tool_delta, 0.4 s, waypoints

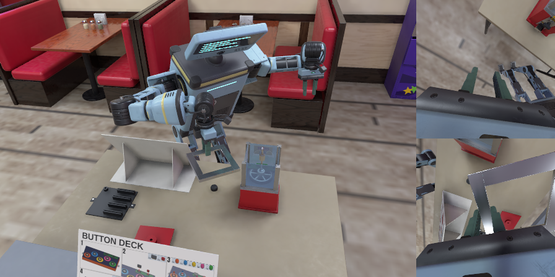R -41 754 970, -1 100 1, 34 2 -94, 23. L 464 729 1369, 1 99 -17, -99 0 -11, 36. Base. Camera 1074, -3 58 81, 100 5 0

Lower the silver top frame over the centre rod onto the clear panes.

R602489498499500438477 L500500500500500500500 B500500500
